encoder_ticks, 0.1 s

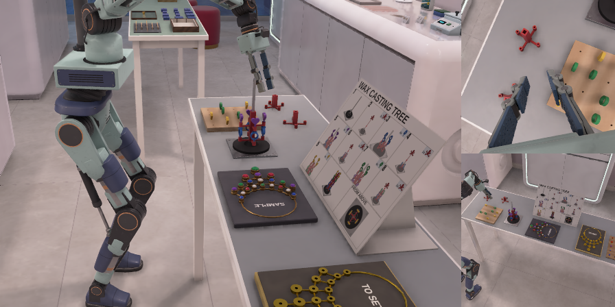R joints 46 57 70 104 -87 67 98, 604 -59 114, 31 -27 -91, -65 -76 0, 38. Torso joints 386. Base. Camera 516 -1766 658, -1 90 -43, 100 3 3
2566,2696,2844,3236,1060,2806,3159,38,386,0,0,2048

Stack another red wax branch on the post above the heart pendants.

2446,2716,2806,3175,1062,2869,3301,38,387,0,0,2048
